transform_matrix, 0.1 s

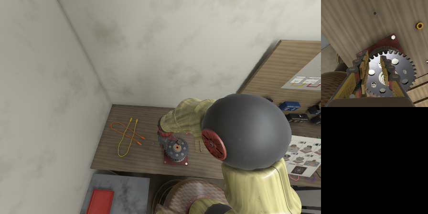R 308 283 162, -1 -2 -100, 98 -20 0, 26. Base. Camera 41 219 976, 53 20 -82, 35 -94 0
matrix: 0.196 0.981 -0.008 0.308 0.981 -0.196 -0.016 0.283 -0.017 -0.004 -1.000 0.162; gripper: 0.026
base: 0.000 0.000 0.000

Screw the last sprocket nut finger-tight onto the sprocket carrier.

matrix: -0.039 0.999 -0.005 0.321 0.999 0.039 -0.008 0.336 -0.008 -0.005 -1.000 0.135
